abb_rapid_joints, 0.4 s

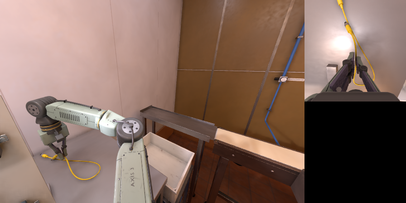R joints 19 108 -81 79 106 -102 29, 751 217 959, 1 0 -100, 55 -83 1, 4. Torso joints 583. Base. Head -22 19. Camera 242 -35 1354, 87 -36 -33, -38 -92 0
MoveAbsJ [19.3,108.2,-80.7,79.0,105.9,-101.7,29.3], vmax, fine, tool0;
g_MoveTo 3.8;
Set_torso [582.7];
Set_base [0.0,0.0,0.0];
Set_head [-22.4,19.4];

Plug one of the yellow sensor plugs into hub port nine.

MoveAbsJ [28.4,105.9,-79.9,88.6,105.6,-100.2,28.0], vmax, fine, tool0;
g_MoveTo 0.4;
Set_torso [581.8];
Set_base [0.1,0.0,0.0];
